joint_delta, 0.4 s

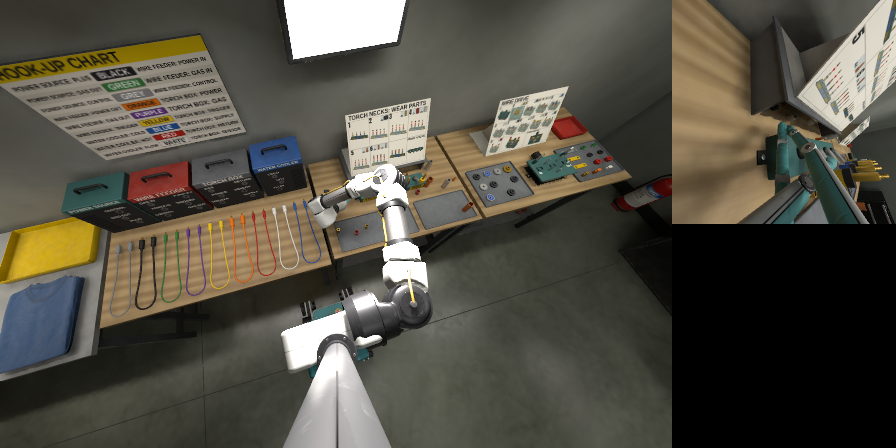R joints 92 20 -133 91 -144 95 18, 645 -302 66, 61 -70 -37, -52 -71 48, 48, tips 0 79 173, -2 9 213, 0 -3 213. Torso joints 403. Base. Camera 47 -23 1085, 38 -12 -92, -30 -95 0

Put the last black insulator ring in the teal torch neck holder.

R504513508457539455426497i499497500m500502500 B500500500
